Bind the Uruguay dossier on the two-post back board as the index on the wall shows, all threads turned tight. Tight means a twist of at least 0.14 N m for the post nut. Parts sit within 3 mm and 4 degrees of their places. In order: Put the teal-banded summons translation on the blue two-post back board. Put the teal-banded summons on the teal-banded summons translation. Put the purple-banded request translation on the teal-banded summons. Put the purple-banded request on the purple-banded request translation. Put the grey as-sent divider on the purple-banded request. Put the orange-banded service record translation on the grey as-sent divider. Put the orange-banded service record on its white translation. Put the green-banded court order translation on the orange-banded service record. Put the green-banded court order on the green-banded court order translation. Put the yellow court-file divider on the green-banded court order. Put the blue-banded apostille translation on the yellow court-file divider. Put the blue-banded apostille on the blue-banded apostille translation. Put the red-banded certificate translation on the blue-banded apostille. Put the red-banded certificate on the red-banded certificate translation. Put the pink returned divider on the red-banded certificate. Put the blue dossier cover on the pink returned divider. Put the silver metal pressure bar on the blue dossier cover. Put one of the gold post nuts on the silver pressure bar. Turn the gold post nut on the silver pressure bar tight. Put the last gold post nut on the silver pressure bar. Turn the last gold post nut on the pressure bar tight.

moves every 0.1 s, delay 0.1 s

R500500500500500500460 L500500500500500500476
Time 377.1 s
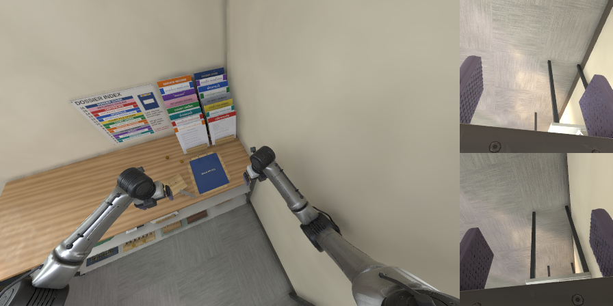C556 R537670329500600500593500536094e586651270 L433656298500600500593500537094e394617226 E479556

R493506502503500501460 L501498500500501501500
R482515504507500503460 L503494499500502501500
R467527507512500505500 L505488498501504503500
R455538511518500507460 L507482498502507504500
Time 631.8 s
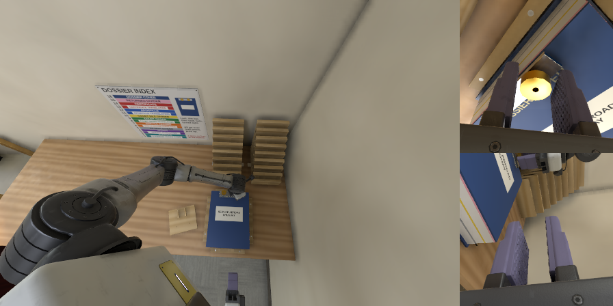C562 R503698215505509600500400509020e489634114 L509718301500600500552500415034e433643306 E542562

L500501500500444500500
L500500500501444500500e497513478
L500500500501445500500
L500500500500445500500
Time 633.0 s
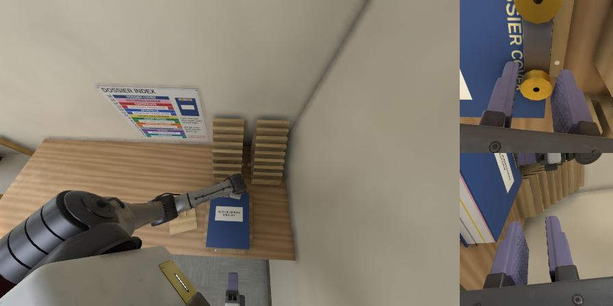C562 R503698215505509600500400509020e489634114 L509718301500600500514500599034e434659271 E542562

L500500500500490500500e505502489
L500500500500497500500
hold
L501500500500500500500
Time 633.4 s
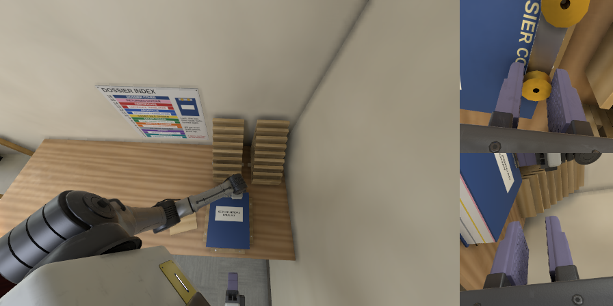C562 R503698215505509600500400509020e489634114 L509718301500600500500500600025e436661266 E542562

hold
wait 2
L501500500500523500500
L501500500500547500500
L501500500500556500500e488491536
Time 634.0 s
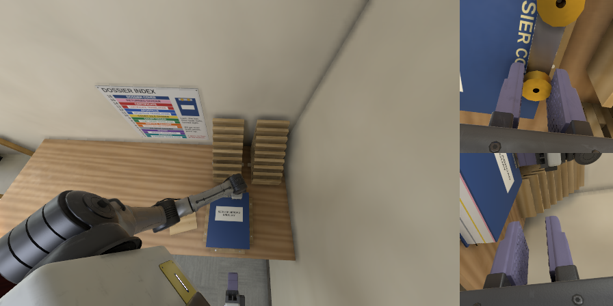C562 R503698214505509600500400509020e489634114 L509718301500600500512500599025e435660268 E542562

L501500500500556500500
L501500500500556500500
L501500499500555500500
L501500499500555500500e497487532
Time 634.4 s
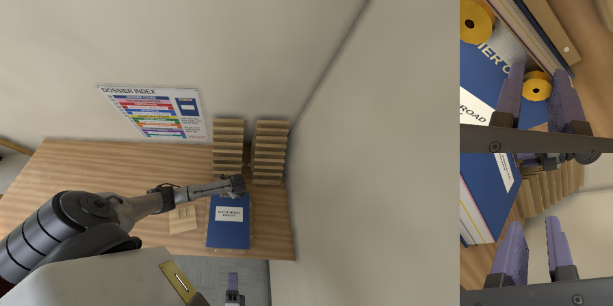C562 R503698215505509600500400509020e489634114 L509719301500600500582500557025e431656282 E542562

L501500499500556500500
L501500499500556500500
L500500499500556500500
L500500499500556500500
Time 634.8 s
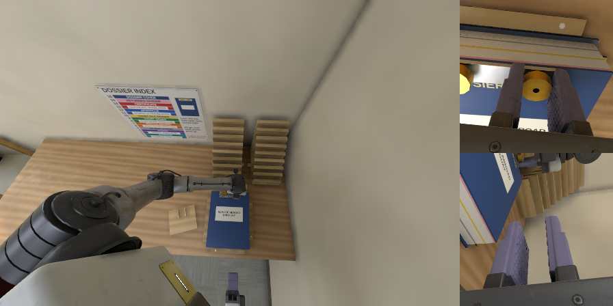C562 R508696215505509600500400509020e495632114 L515717301500600500597500477025e436649295 E542562

L500500499500556500500
L500500499500555500500e506484524
L500500499500555500500
L500500500500555500500
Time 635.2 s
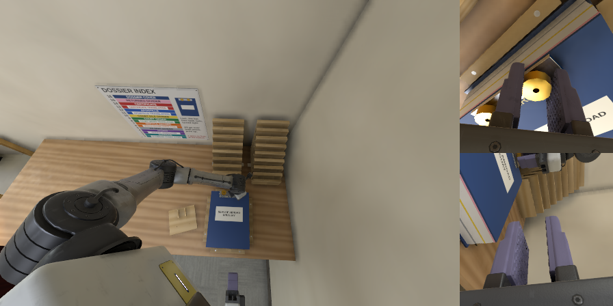C562 R503698215505509600500400509020e489634114 L509718301500600500548500412025e432644305 E542562

L499500500500556500500
L499500500500556500500
L499500500500556500500
L500500500500555500500
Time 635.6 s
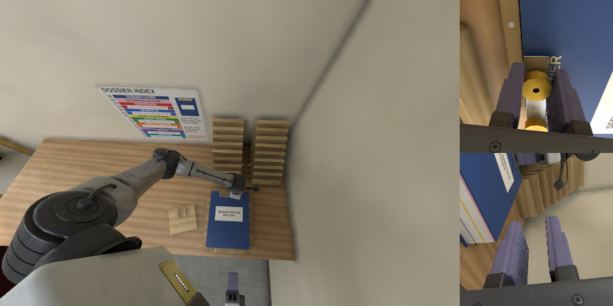C562 R503698215505509600500400509020e489634114 L509719301500600500467500406025e436638313 E542562

L500500500500555500500
L500500500500556500500e513484515
L500500501500556500500
L500500501500555500500
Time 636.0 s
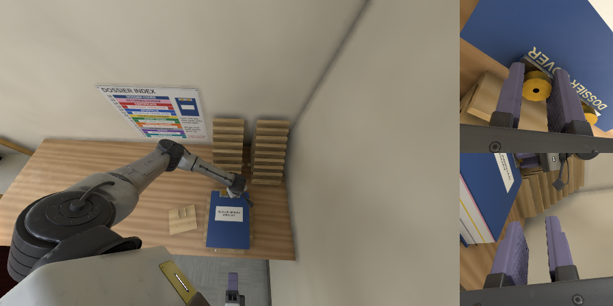C562 R503698215505509600500400509020e489634114 L509719301500600500408500461025e440632319 E542562

L500500501500555500500
L500500501500556500500
L500500501500556500500
L501500501500556500500
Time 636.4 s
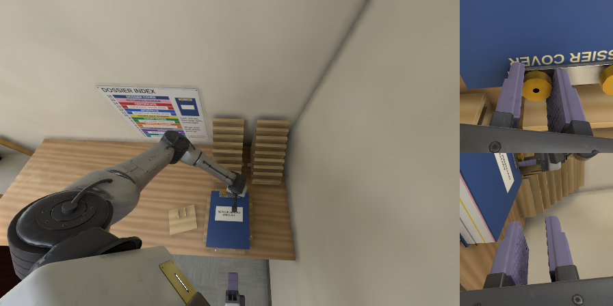C562 R503698215505509600500400509020e489634114 L509719301500600500409500542025e446626324 E542562

L501500501500556500500e518484508
L501500500500556500500
L501500500500552500500
L501500500500532500500
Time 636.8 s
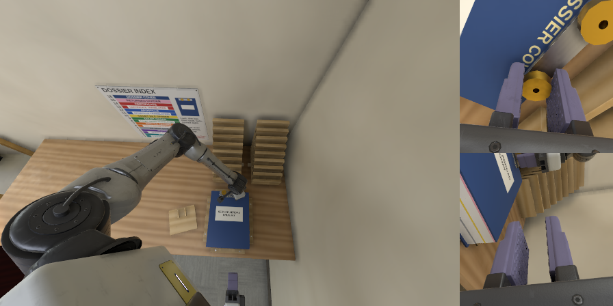C562 R503698215505509600500400509020e489634114 L509719301500600500461500592025e453619327 E542562

L501500500500511500500
hold
hold
hold
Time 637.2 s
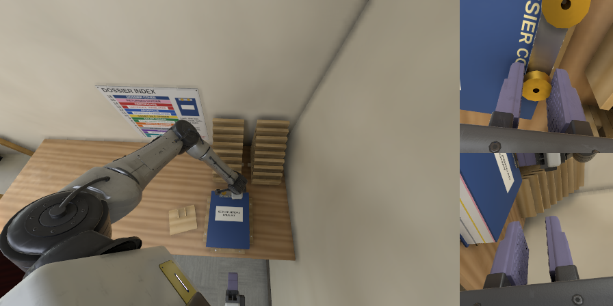C562 R503698215505509600500400509020e489634114 L509719301500600500499500600025e455617328 E542562

L501500500500500500510
L501500500500500500509
hold
hold
L500500500500496500500
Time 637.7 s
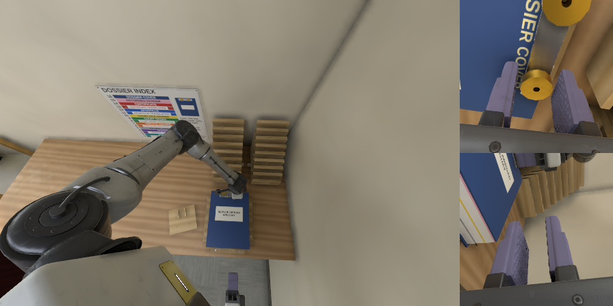C562 R503698215505509600500400509020e489634114 L509719301500600500499500600035e455617328 E542562

L500500500500477500500
L500500500500456500500
L499501500500446500500
L499501500500445500500
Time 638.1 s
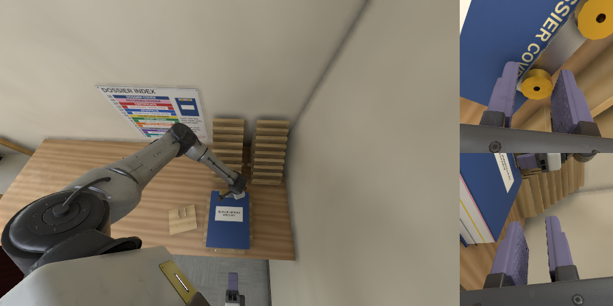C562 R503698215505509600500400509020e489634114 L509719301500600500456500590034e452620327 E542562

L500500500500445500500
L500500500501444500500e488513492
L500500499500444500500
L500500500500444500500
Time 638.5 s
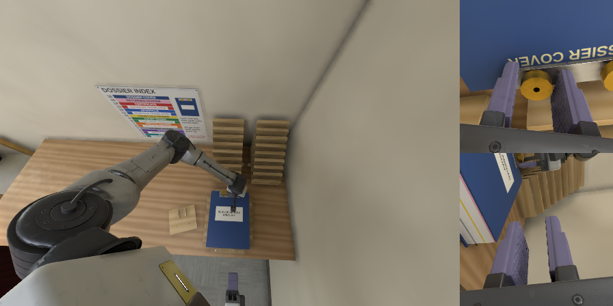C562 R503698215505509600500400509020e489634114 L509719301500600500404500528034e446626324 E542562

L500500500500445500500
L500500500500445500500
L500500500500444500500
L500501500500444500500
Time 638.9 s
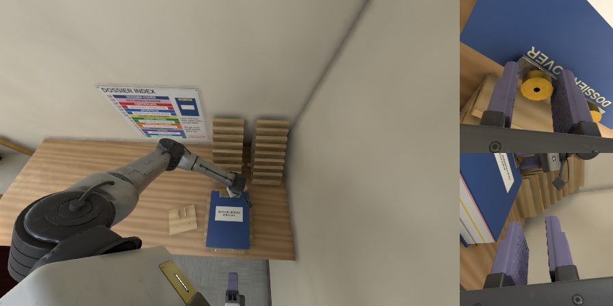C562 R503698215505509600500400509020e489634114 L509719301500600499415500448034e440632319 E542562

L500501500501444500500
L500500500500444500500e492513486
L500500500500445500500
L500500500500445500500
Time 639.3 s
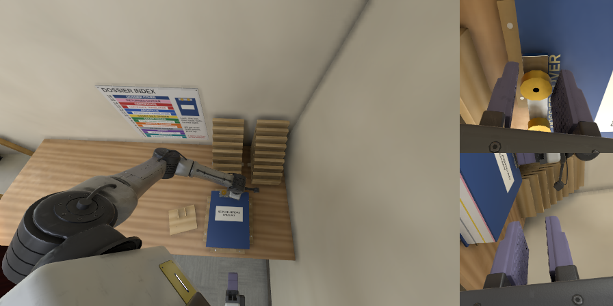C562 R503698215505509600500400509020e489634114 L509719301500600500472500404034e435639312 E542562

L500500499500444500500
L500500499500444500500
L500500500500445500500e495513481
L500500500500445500500
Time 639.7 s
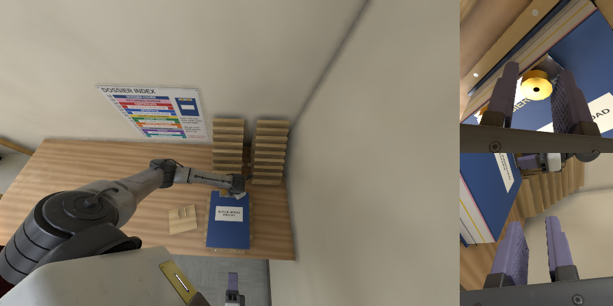C562 R503698215505509600500400509020e489634114 L509719301500600500561500421034e432645304 E542562

L501500500500444500500
L500501499500444500500
L500501500501445500500e499513475
L500500500501445500500
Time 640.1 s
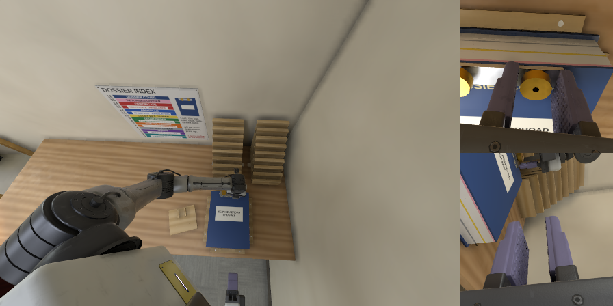C562 R503698215505509600500400509020e489634114 L509719301500600500600500493034e430651294 E542562

L500500500500445500500
L500500499500444500500
L500500500500444500500e506511471
L500500500500445500500
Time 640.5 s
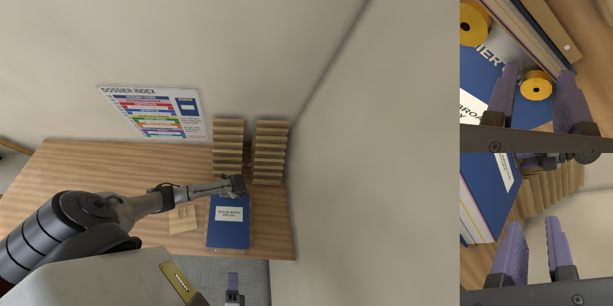C562 R503698215505509600500400509020e489634114 L509719301500600500579500561034e431657281 E542562

L500500500500448500500
L500500499500454500466
L501500500501469501500e508503483
L501500500501484501500
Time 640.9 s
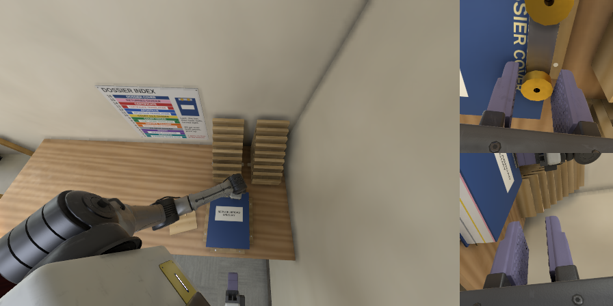C562 R503698214505509600500400509020e489634114 L509719301500600499508501600034e435660268 E542562

L500500501500494500500
L500500500
L500500500500500500500
hold
hold
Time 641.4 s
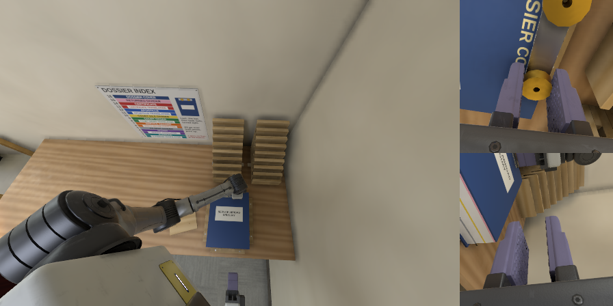C562 R503698215505509600500400509020e489634114 L509719301500600500499500600025e436661266 E542562

hold
L500500500500523500500
L500500500500547500500
L500500500500556500500e488491535
L500500500500556500500
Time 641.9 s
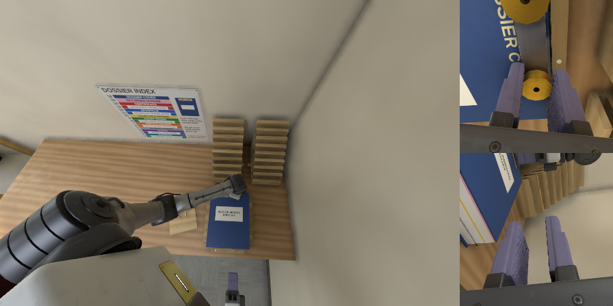C562 R503698215505509600500400509020e489634114 L509719301500600500542500591025e434659271 E542562

L500500500500556500500
L500500500500556500500e495488533
L500500500500556500500
L500500500500556500500
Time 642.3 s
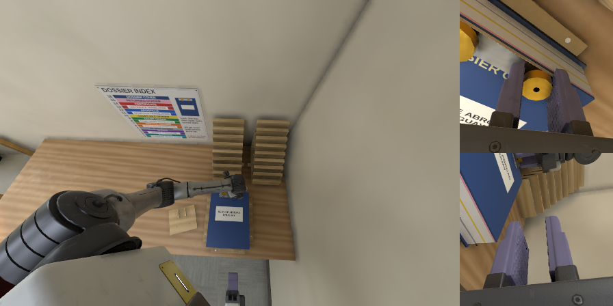C562 R503698215505509600500400509020e489634114 L509719301500600500592500540025e431655286 E542562

L500500500500555500500
L500500500500556500500
L500500500500556500500e504484527
L501500500500556500500
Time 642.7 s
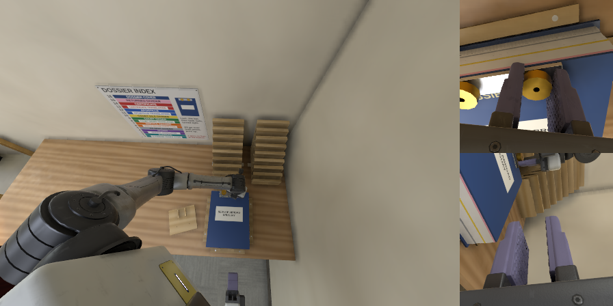C562 R503698215505509600500400509020e489634114 L509719301500600500586500449025e431649297 E542562

L501500500500555500500
L501500500500555500500
L501500500500556500500
L501500500500556500500
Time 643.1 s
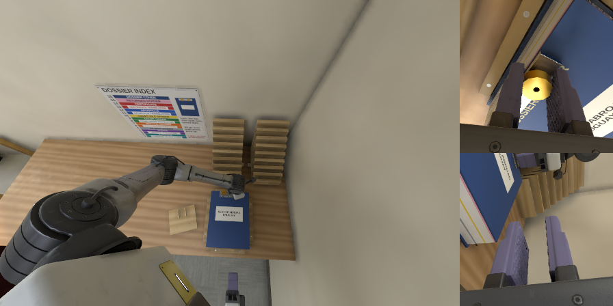C562 R503698215505509600500400509020e489634114 L509719301500600500520500402025e433643307 E542562

L501500500500555500500
L501500500500556500500e511484518
L501500500500556500500
L501500500500556500500
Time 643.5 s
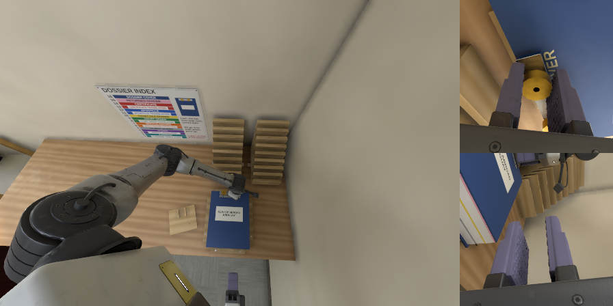C562 R503698215505509600500400509020e489634114 L509719301500600500449500414025e437636315 E542562

L501500500500555500500
L500500500500555500500
L500500500500556500500
L500500500500556500500
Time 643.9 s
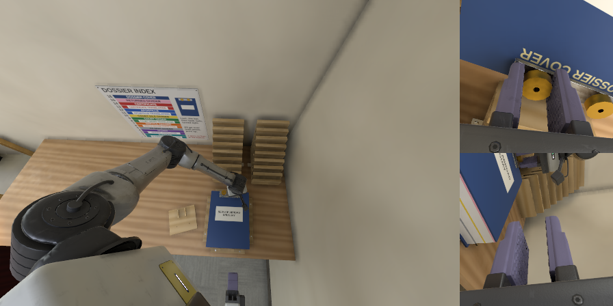C562 R503698215505509600500400509020e489634114 L509719301500600500400500491025e442630320 E542562

L500500500500555500500e516484511
L500500500500556500500
L500500500500556500500
L500500500500556500500
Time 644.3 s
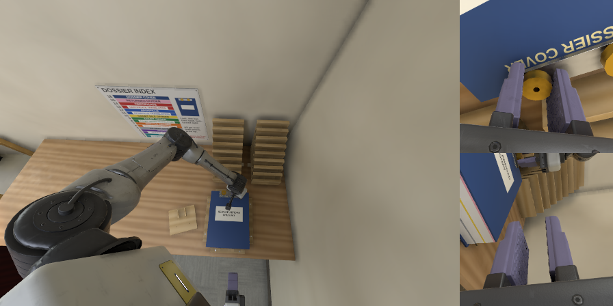C562 R503698215505509600500400509020e489634114 L509719301500600500426500568025e448624325 E542562

L500500500500556500500
L500500500500552500500
L500500500500538500500
L500500500500523500500
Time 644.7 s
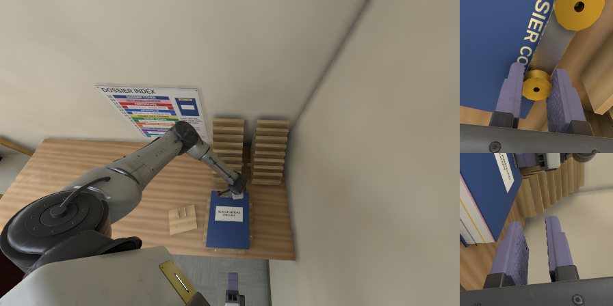C562 R503698215505509600500400509020e489634114 L509719301500600500488500599025e455618328 E542562

L500500500500512500500
hold
L500500500500503500500
hold
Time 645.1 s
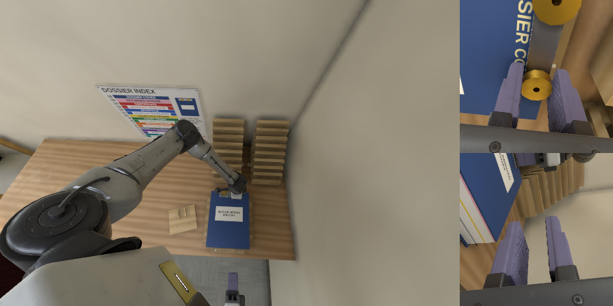C562 R503698215505509600500400509020e489634114 L509719301500600500507500600026e456617328 E542562

hold
L500500500500502500510
L500500500500502500507
hold
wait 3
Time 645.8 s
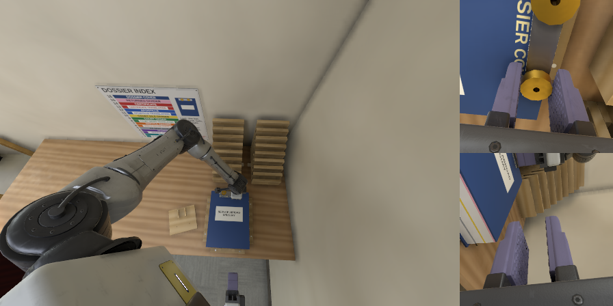C562 R503698215505509600500400509020e489634114 L509719301500600500509500600033e457616328 E542562

L500499500500500500511
L500495500
L499488500
L496476497
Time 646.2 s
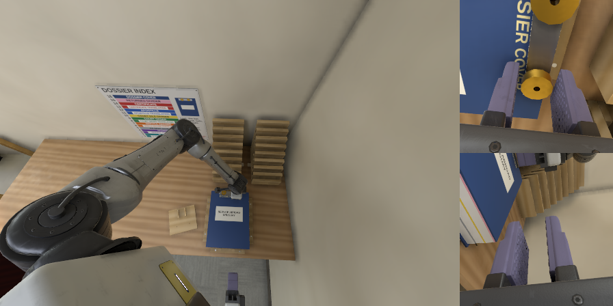C562 R503698215505509600500400509020e489634114 L509718301500600500509500600033e456616329 E542562

L492466493
L486462488
L483462485
L486470487
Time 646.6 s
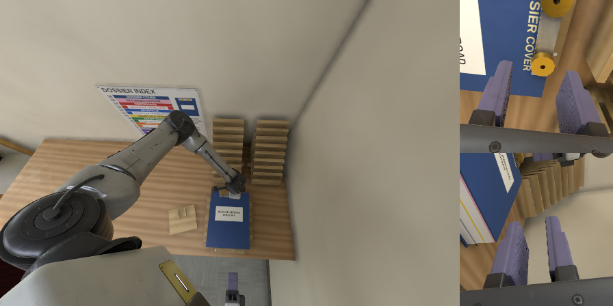C562 R503698215505509600500400509020e489634114 L506705298500600500509500600044e451609334 E542562

L491481491
L495491495
hold
hold
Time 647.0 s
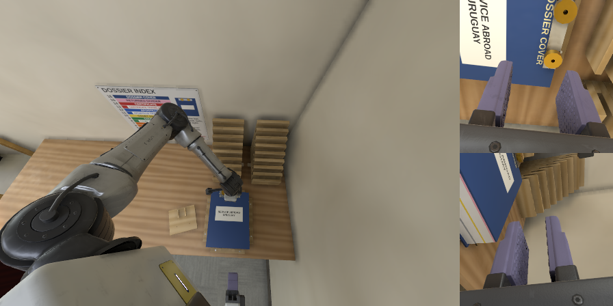C562 R503698215505509600500400509020e489634114 L501696294500600500509500600044e447605336 E542562

hold
hold
hold
hold
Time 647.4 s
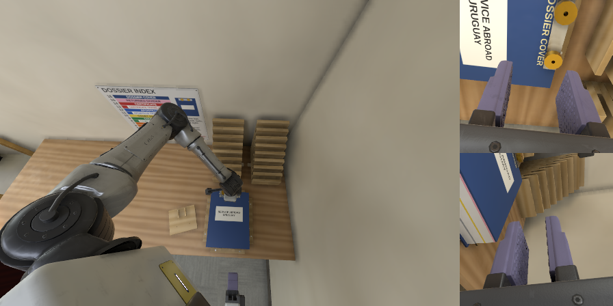C562 R503698215505509600500400509020e489634114 L501696294500600500509500600044e447605336 E542562

hold
hold
hold
hold
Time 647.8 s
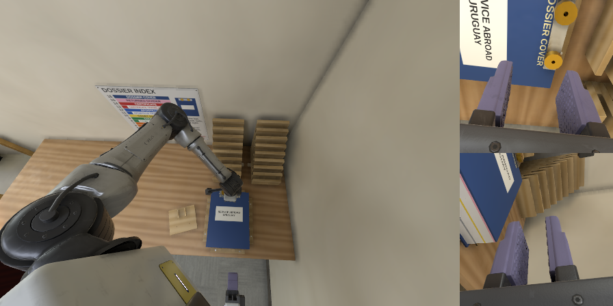C562 R503698215505509600500400509020e489634114 L501696294500600500509500600044e447605336 E542562

done
